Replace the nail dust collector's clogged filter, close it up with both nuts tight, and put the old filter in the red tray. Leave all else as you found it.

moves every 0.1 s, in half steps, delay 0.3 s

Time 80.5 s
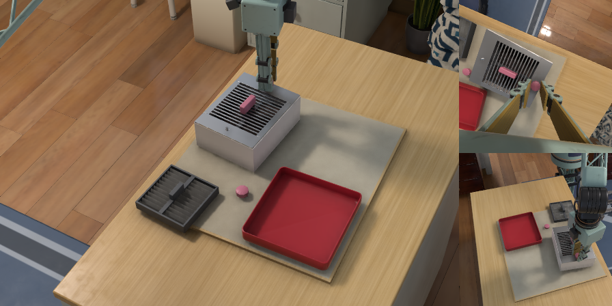C547 R507772563500600500520500598026e430630493

R502500501500434500510
R502500501500466500509
hold
hold
R498500499500520500500
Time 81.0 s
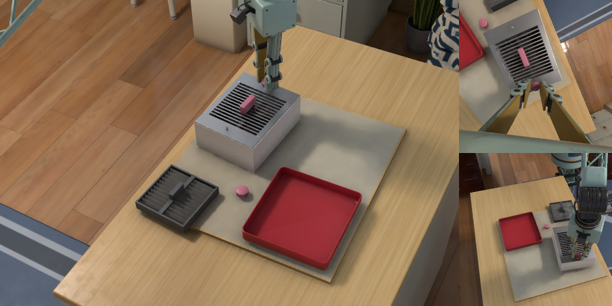C547 R507772563500600500454500589028e430631493

R498500499500552500500
R500500500500576500500
R502500501500586500500
R500500500500586500500
R500500500500586500500
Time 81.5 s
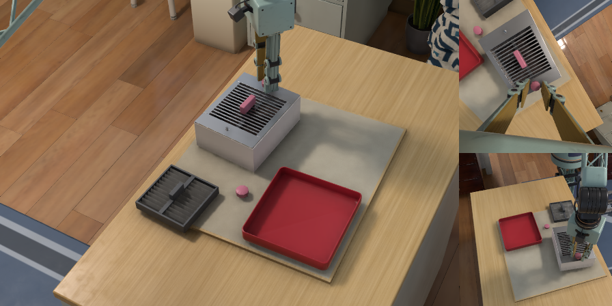C547 R507772563500600500475500597035e430631493

R500500500500586500500
R500500500500586500500
R500500500500584500500
R500500500500584500500
R500500500500584500500
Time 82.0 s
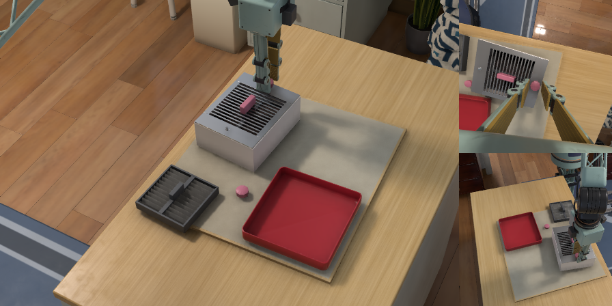C547 R508772563500600500551500586035e431631493

R500500500500586500500
R500500500500586500500
R500500500500586500500
R500500500500584500500
R500500500500584500500
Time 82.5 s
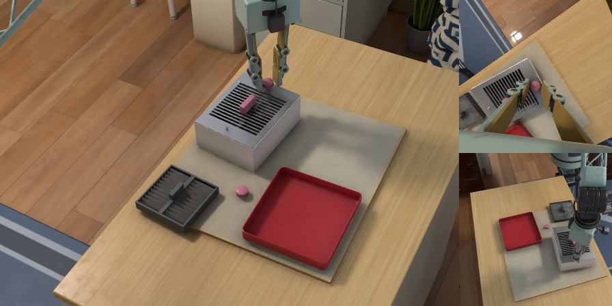C547 R508772563500600500597500525035e431630493

R500500500500584500500
R500500500500584500500
R500498500500586500500
R500500500499586502500
R500500500499584502500
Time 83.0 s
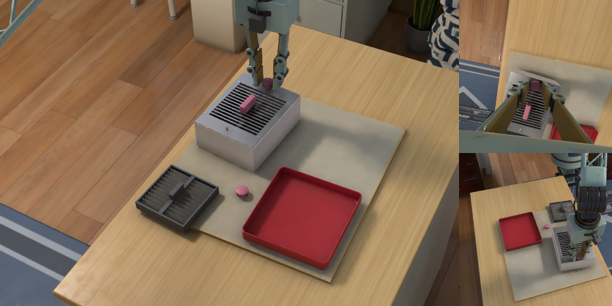C547 R508772563500600500587500451035e431630493

R500502500500584500500
R500502500500586500500
R500500500500586500500
R500500500500584500500
R498500499500584500500
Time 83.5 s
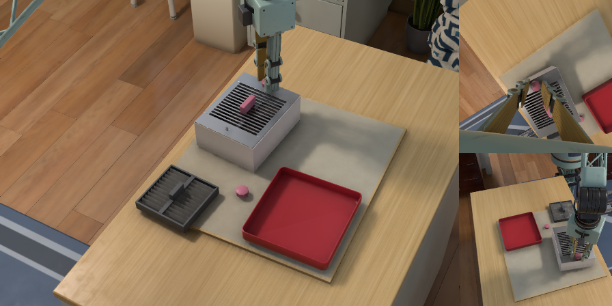C547 R508772563500600500527500404035e431631493

R500500500500584500500
R500500500500586500500
R500500500500586500500
R500500500500586500500
R500500500500584500500
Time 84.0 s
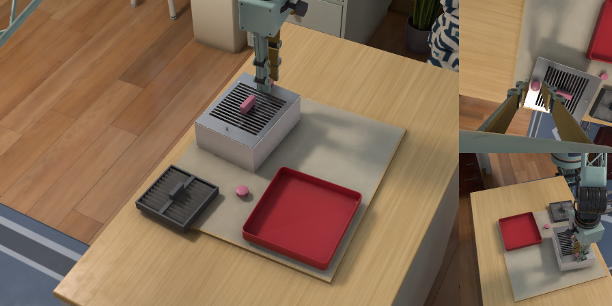C547 R508772563500600500452500412035e431630493

R500500500500584500500
R500498500500584500500
R500500500500586500500
R500500500500586500500
R500500500500586500500
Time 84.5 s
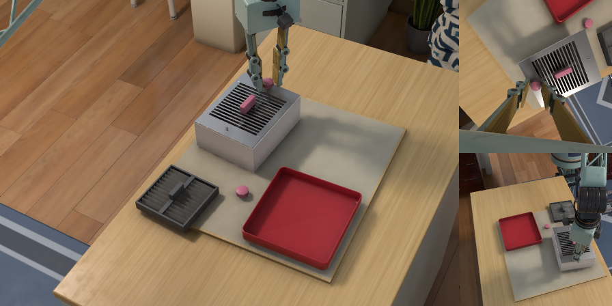C547 R508772563500600500404500472035e431630493

R500500500500576500500
R500500500500546500500
R500500500500516500500
hold
R500500500500500500485
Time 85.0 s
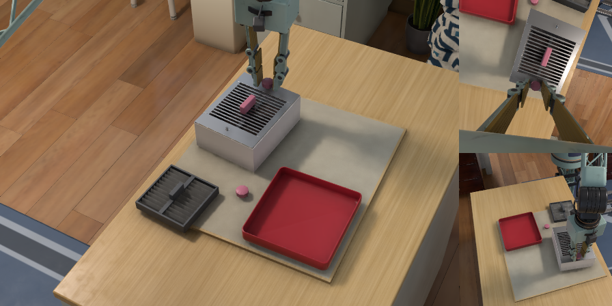C547 R508772563500600500410500543035e431630493

hold
hold
hold
hold
hold
hold
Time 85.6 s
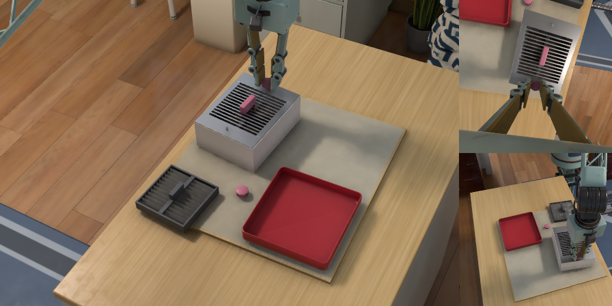C547 R507772563500600500411500546026e431630493

hold
R500500500500464500500
R500500500500430500500
R500500500500416500500
R500500500500416500500
R500500500500416500500
R500500500500416500500
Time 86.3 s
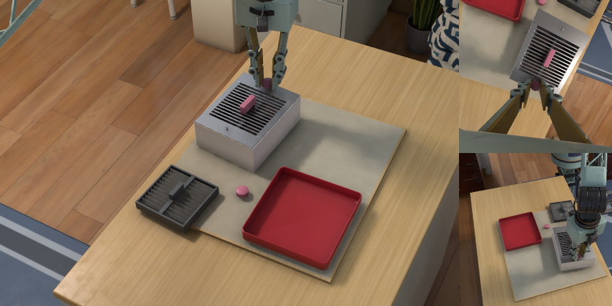C547 R507772563500600500403500523026e431630493

R500500500500416500500
R500500500500414500500
R500500500500414500500
R500500500500416500500
R500500500500416500500
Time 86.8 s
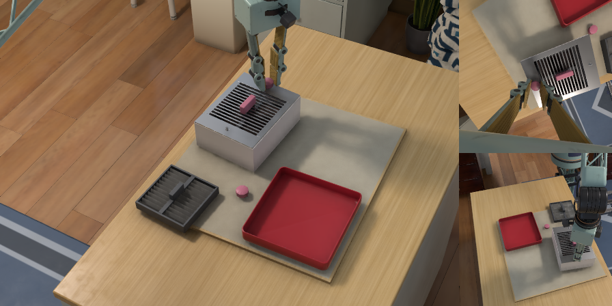C547 R507772563500600500414500449026e431630493

R500500500500416500500
R500500500500416500500
R500500500500414500500
R500500500500414500500
R500500500500416500500
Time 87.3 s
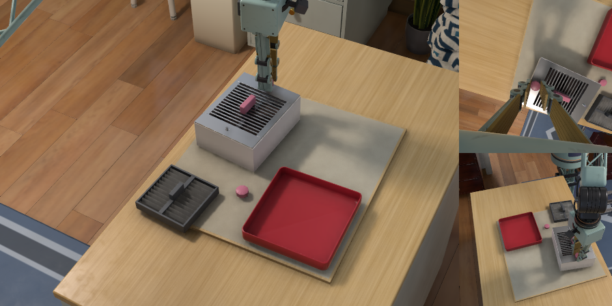C547 R507772563500600500475500403026e430630493

R500500500500416500500
R500500500500414500500
R500500500500414500500
R500500500500416500500
R500500500500416500500
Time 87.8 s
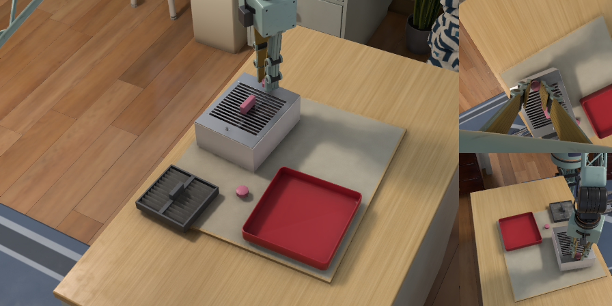C547 R507772563500600500550500413026e431630493

R500500500500416500500
R500500500500416500500
R500500500500414500500
R500500500501414498500
R500500500501416498500
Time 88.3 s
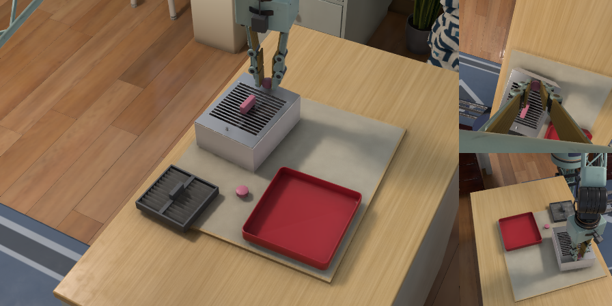C547 R507772563500600500596500473026e431631493

R500500500500416500500
R500500500498416499500
R500500500500414500500
R500500500500414500500
R500500500500416500500
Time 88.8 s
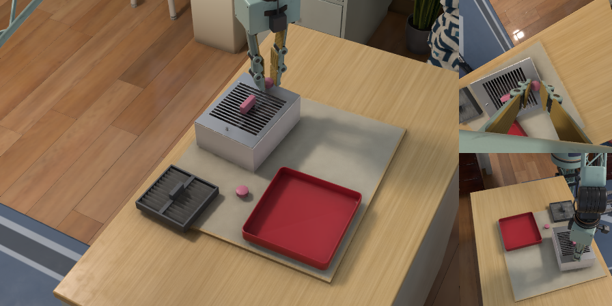C547 R507772563500600500588500548026e431630493

R500500500500416500500
R500498500500414500500
R500498500500414500500
R500498500500416500500
R500498500500416500500
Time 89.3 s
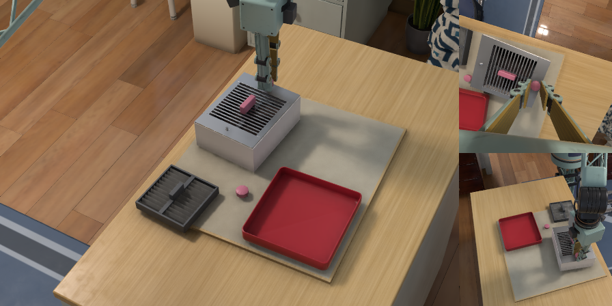C547 R508771563500600500529500596026e431630493

R500498500500432500500
R500498500500464500500
hold
hold
R500500500500500500500
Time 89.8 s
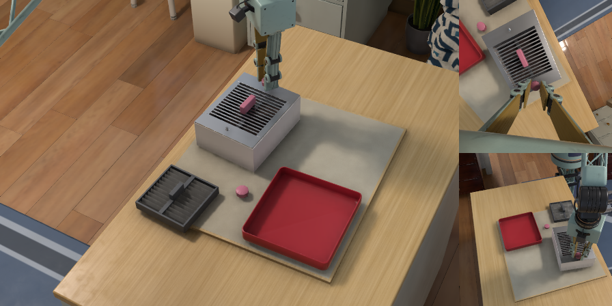C547 R507771563500600500457500590026e430630493

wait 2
R500492500
R500482500500504500500
R502470497500518500500
R506468489500536500500
R512468474500554500500
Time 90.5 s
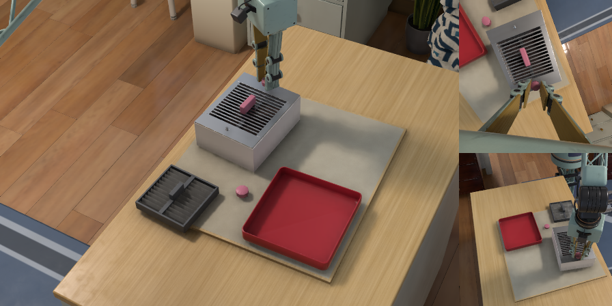C547 R507770563500600500453500588026e430630493

R521472460500566500500
R526480447502572501500
R529488439500574503500
R533494432499576502500
R536498431497576500500
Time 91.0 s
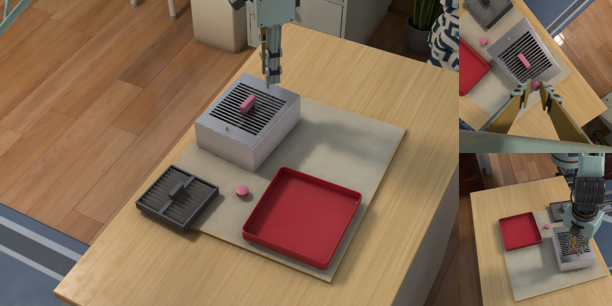C547 R510763558501600500488500599026e430624489

R534504430497576500500
R533508432497576500500
R529516439498576499500
R526526447498574499500
R522540456498574499500
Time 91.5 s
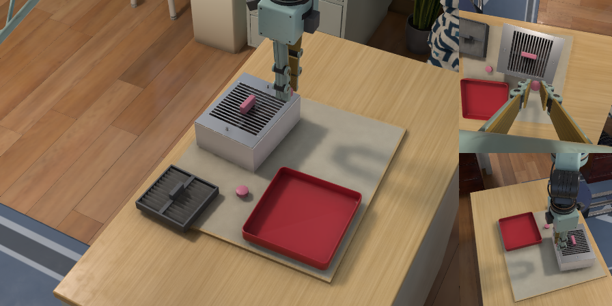C547 R518761541499600500554500584026e435620479

R519552466498576499500
R513568477498578499500
R507578488498576499500
R502582494500568497500
R500576497501558498500
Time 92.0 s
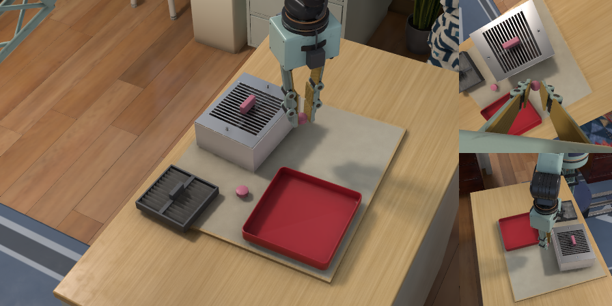C547 R525770527499600500595500530026e441623473

R497556500501540498500
R499538502501522498500
R500524500500510500500
R500518500
R500512500500500500500
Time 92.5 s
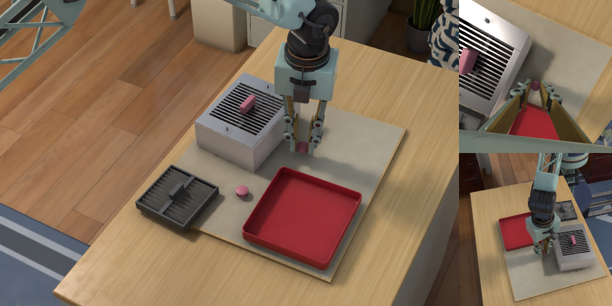C547 R526789526500600500597500474026e446633475

hold
hold
R500500500500500500516
hold
hold
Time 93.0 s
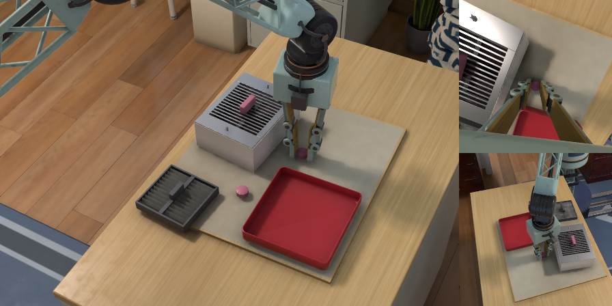C547 R526793526500600500595500470026e447636476

hold
hold
hold
hold
hold
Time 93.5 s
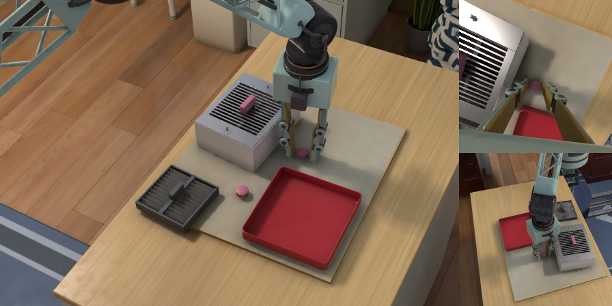C547 R526793526500600500595500470042e447635476

R500490500
R500478500
R500462500498502496500
R500450500496504489500
R502434501494506478500
R500422500497510468500
R499418502505512461500
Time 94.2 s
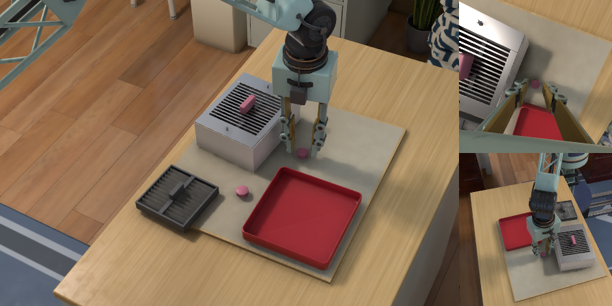C547 R526788526502600500595498469042e446632475

R495416504515514458500
R485426509524512466500
R476440514531510473500
R470454520533508483500
R460464525534506489500
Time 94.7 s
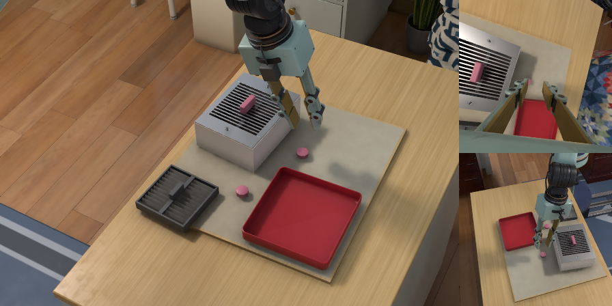C547 R525767526532595504587472458042e430609473

R463476522528502496500
R469492517517500501500
R480502510510500503500
R481506508508500503500
R484502505507500501500
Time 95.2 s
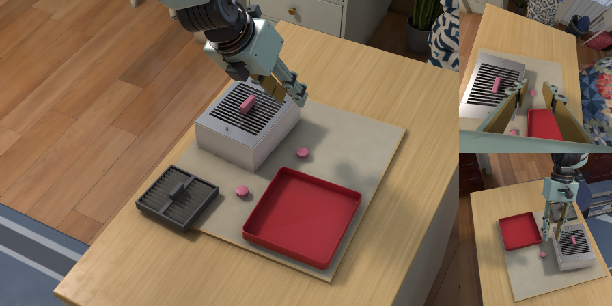C547 R517757532544586527581475447042e419594466

R479504507506500502500
R480504510508500503500
R480502510508500503500
R480500510508498503500
R462502519511498509500
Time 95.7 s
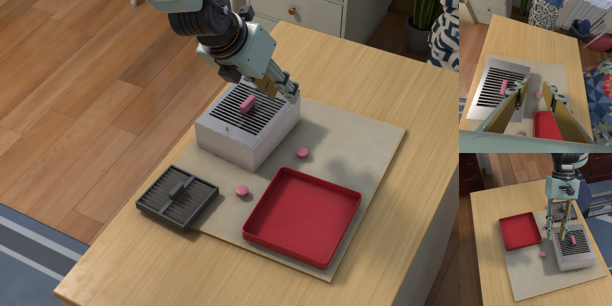C547 R513757534543584532581479445042e418592465

R445504531516498512500
R433508537516498515497
R436512534513498515500
R448518528509498515500
R468520515504498511500
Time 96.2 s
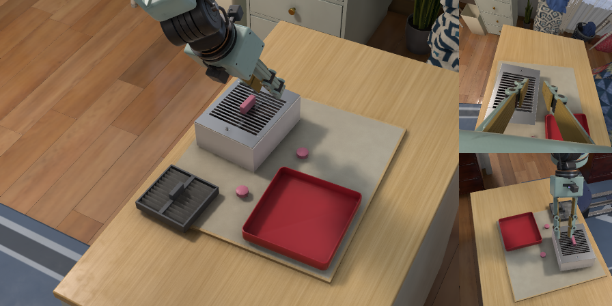C547 R504757539539583540582490443042e416591465

R485518506502500507500
hold
hold
R498500499
hold
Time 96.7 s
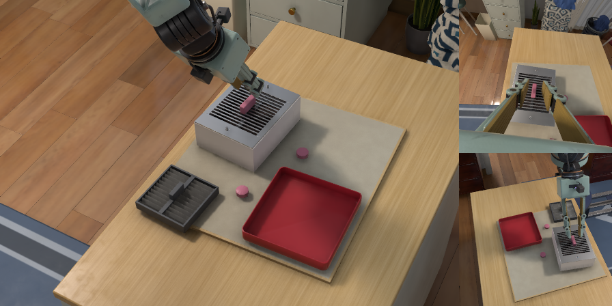C547 R495760544532584545582500443039e416591467

hold
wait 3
R500506500
R500514500500500500496
R498528499
R500536497500500500493
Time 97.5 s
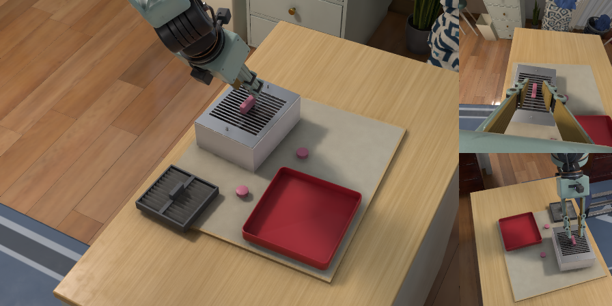C547 R495760544531584545582500443039e416591467

R500540497
R500536500
R500528500
R500520500
R500508500
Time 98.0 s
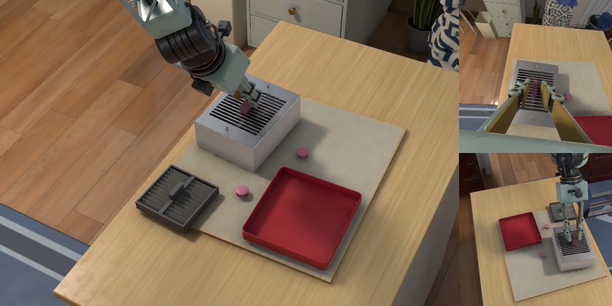C547 R494769544531584545582500443032e419596469

R500500500500500500497
hold
R500500500500500500468
hold
hold
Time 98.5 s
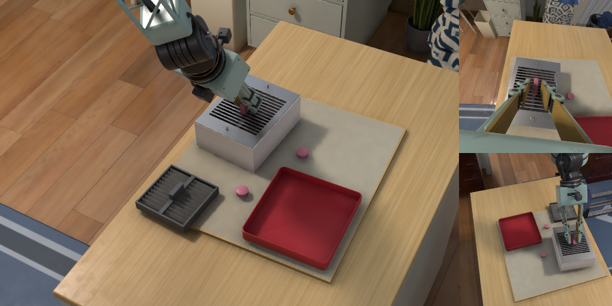C547 R494772544531584545582500443032e421599471

hold
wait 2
R500494500
R500486500
R500476500
R503470500
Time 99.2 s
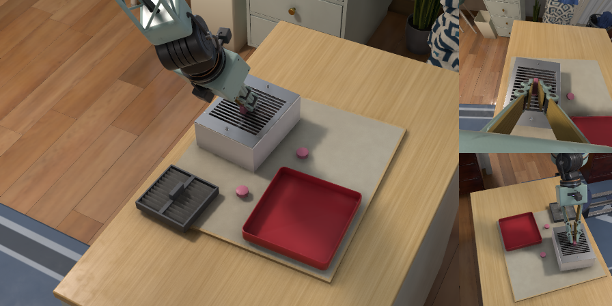C547 R494772544531584545582500443013e421599471

R515462497
R533460490500498497500
R560470481501498496500
R584482477504498495500
R599494473504498498500
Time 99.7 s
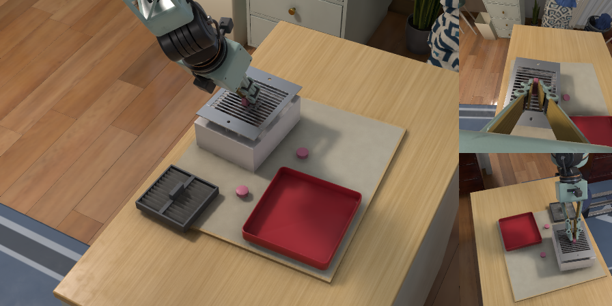C547 R497765544531584545582500443013e419595468

R604494474504496498500
R606494474502496497500
R608494475
R606496474501498498500
R605498475501496498500
